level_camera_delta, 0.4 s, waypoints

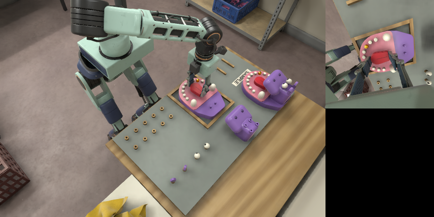R 143 786 597, 0 100 0, 68 0 -73, 60. Base. Camera 865, 0 85 53, 100 0 0

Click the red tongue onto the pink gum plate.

R500506500500500500490 B500500500
